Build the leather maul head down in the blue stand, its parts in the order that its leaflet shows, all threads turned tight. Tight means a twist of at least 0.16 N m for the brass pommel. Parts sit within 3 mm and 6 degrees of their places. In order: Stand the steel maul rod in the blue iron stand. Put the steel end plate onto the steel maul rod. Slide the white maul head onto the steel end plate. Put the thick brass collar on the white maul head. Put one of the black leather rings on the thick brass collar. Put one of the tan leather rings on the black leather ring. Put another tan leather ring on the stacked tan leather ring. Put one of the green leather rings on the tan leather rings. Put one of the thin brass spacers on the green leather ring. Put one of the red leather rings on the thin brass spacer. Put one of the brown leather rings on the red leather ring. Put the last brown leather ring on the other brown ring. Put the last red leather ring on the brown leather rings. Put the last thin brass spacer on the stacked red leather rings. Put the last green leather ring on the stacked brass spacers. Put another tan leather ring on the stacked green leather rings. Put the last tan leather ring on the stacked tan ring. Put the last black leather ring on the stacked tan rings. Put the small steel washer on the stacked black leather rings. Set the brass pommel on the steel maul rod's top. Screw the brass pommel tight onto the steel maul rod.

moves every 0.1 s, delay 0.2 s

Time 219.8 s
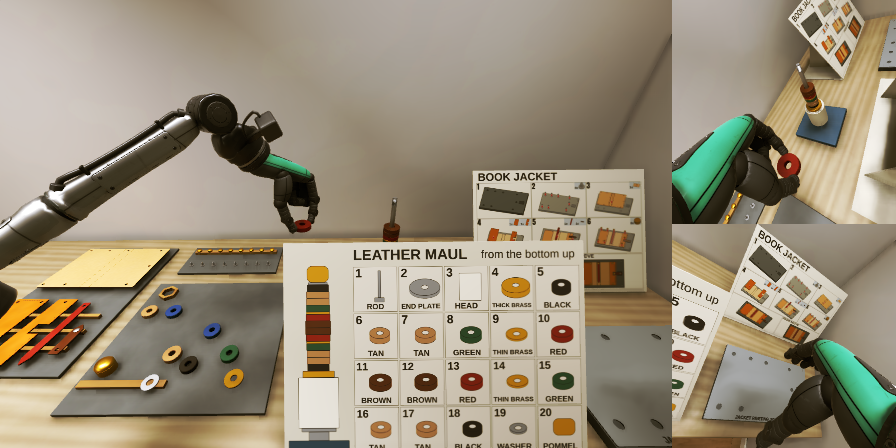C530 R609554299500600500533500595096t515488623i521606624m504606625r487607622l472604602e622534198 L485557359513598487435499424017t515475624i515431625m507455563r490457556l478458551e404544292

L548482521501486500500
L547484520501484500500
L543488518501485500500
L537494516501488500500
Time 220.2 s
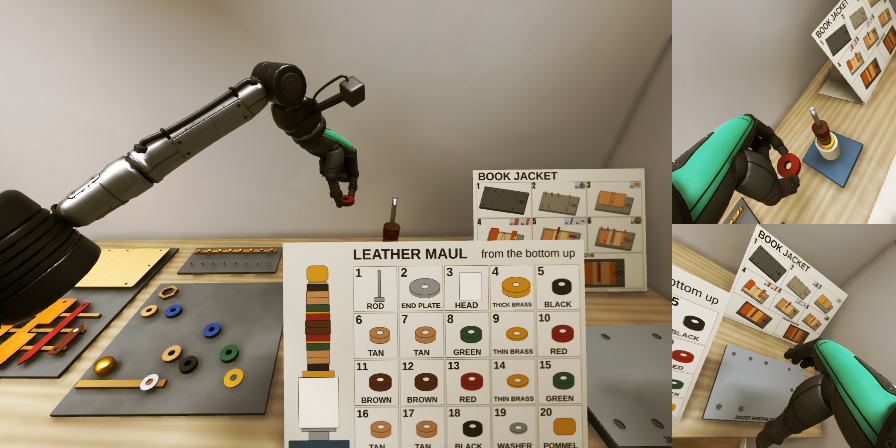C530 R609554299500600500533500595096t515488623i521606624m504606625r487607622l472604602e622534198 L506549367515598490450499413017t515475624i515431625m507455563r490457556l478458551e423536300

L529502513501493500500
L521508510
L511508506500499500500
Lt501494499i501505499
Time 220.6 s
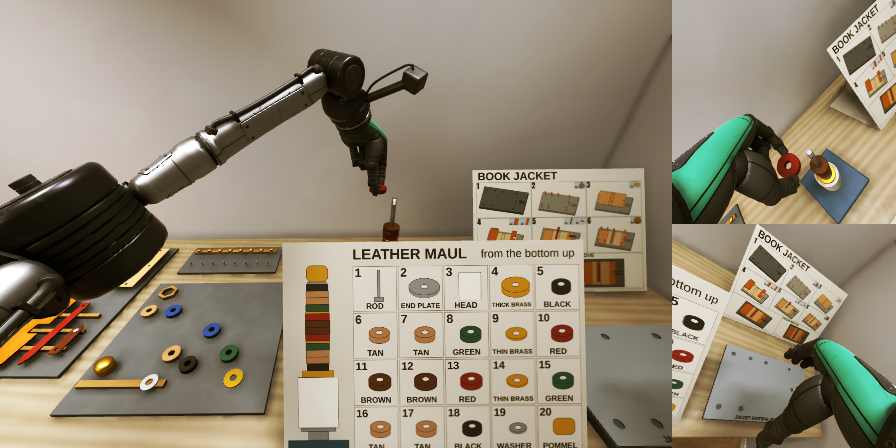C530 R609554299500600500533500595096t515488623i521606624m504606625r487607622l472604602e622534198 L522548374516598493463500407017t515475624i515431625m507455563r490457556l478458551e444530302

Lt500496499i500504499m500500502r500501501l501501501
Lm500501503r500501502l501501502
L500500500m500501503r500501503l501501503
Lm500500502
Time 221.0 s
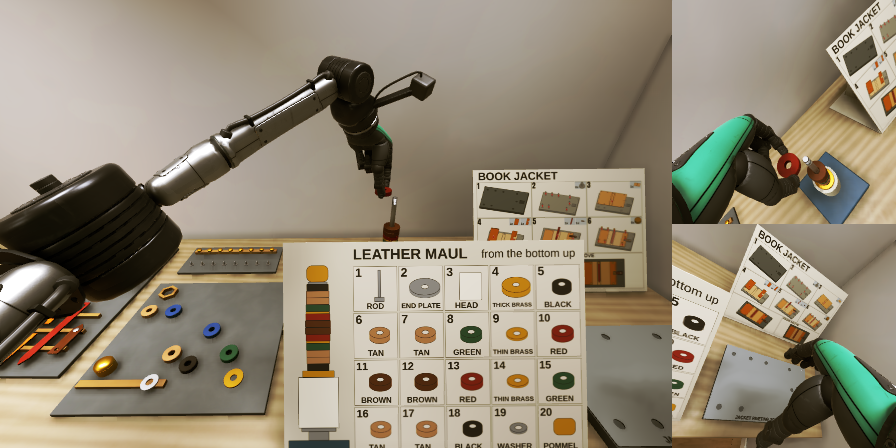C530 R609554299499600500532500595096t515488623i521606624m504606625r487607622l472604602e622534198 L523548374516598493463500407017t515475624i515430625m507456565r490458557l478459552e446531302

L501500500
L502500499
L504499498
L505499498
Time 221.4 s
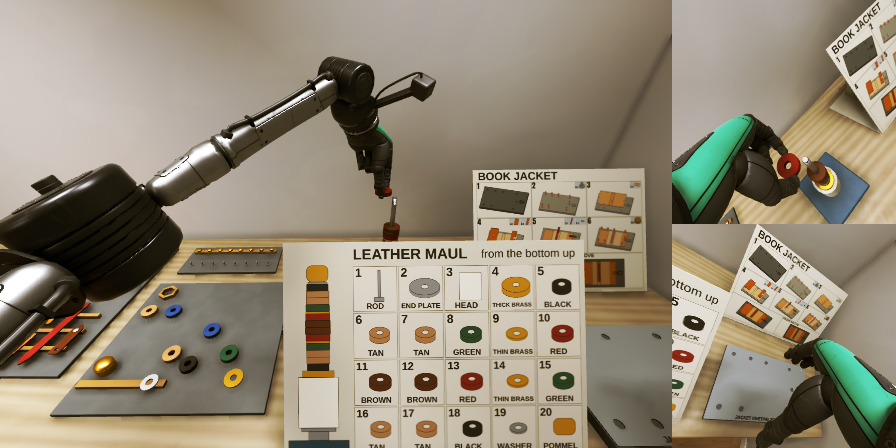C530 R609554299499600500533500595096t515488623i521606624m504606625r487607622l472604602e622534198 L523549374516598493463500407017t515475624i515430625m507456567r490458560l479459554e446531302

L505500498
L504500498
L504500498
L505499498
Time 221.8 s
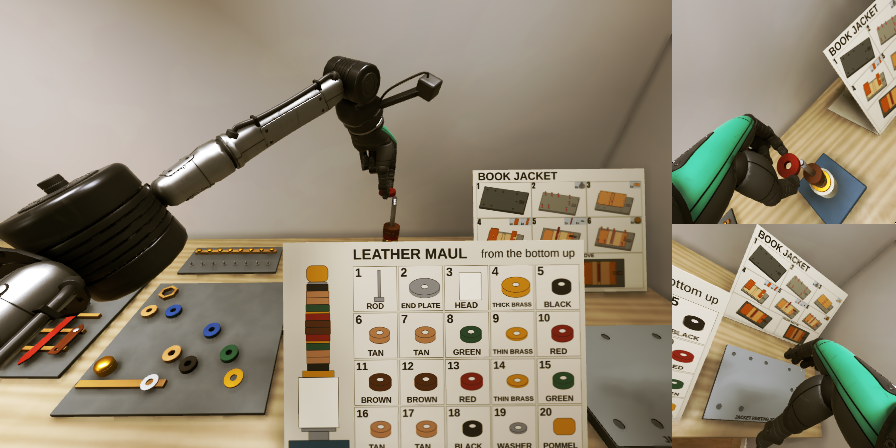C530 R609554299499600500533500595096t515488623i521606624m504606625r487607622l472604602e622534198 L525549373516598493463500407017t515475624i515430625m507456567r490458560l479459554e447531302

L505500498
L505500498
L504500499
L504499499
